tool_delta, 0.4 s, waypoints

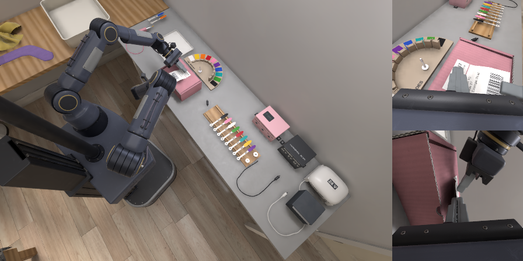R -137 957 685, 78 21 59, 17 -98 12, 0. L -67 965 743, 69 57 -45, -55 0 -84, 0. Base. Camera 1063, 0 94 34, 100 0 0

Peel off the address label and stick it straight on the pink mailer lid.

R500500500500500500517 L498500502500499500504 B500500500
